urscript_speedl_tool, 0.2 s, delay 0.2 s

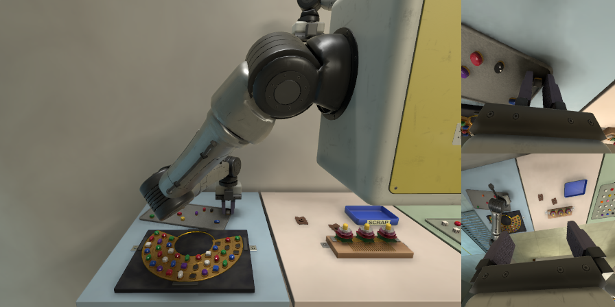R 254 -113 871, 0 100 0, 100 0 2, 94. L -7 434 825, 0 100 0, 100 0 6, 21. Camera 456, 0 25 97, 100 -1 0

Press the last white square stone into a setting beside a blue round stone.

speedl(in_tool([0.000, 0.000, 0.000, 0.00, 0.00, 0.00]), a=5) # right
rq_move(0) # right
speedl(in_tool([0.000, 0.000, 0.000, 0.00, 0.00, 0.00]), a=5) # left
rq_move(250) # left
